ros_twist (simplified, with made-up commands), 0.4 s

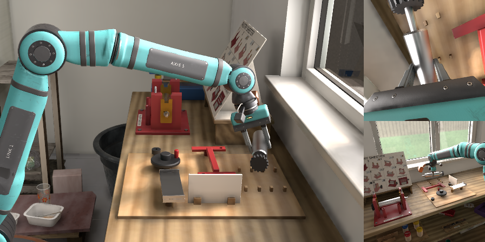R 773 404 894, 35 7 -93, -92 -18 -36, 45. Base. Camera 994 -901 1459, -32 88 -35, 94 35 2

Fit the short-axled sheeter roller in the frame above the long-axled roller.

twist: {linear: {x: -0.039, y: -0.001, z: 0.005}, angular: {x: 0.00, y: 0.03, z: -0.18}}
gripper: {position: 0.035}
cmd_vel: {linear: {x: 0.000, y: 0.000}, angular: {z: 0.000}}
